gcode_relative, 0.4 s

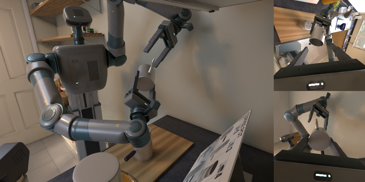R 561 139 343, -69 59 43, 18 71 -68, 85. L 519 211 429, 0 -72 -69, 32 -65 69, 103. Camera 1102 -225 509, -82 49 -31, 52 85 -5

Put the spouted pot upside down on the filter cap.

T1 G91 G1 X3.5 Y-0.7 Z-16.5 A-11.1 B-12.3 C1.3 S70.0
T2 G91 G1 X9.6 Y12.2 Z1.5 A4.4 B0.9 C-0.6 S103.5
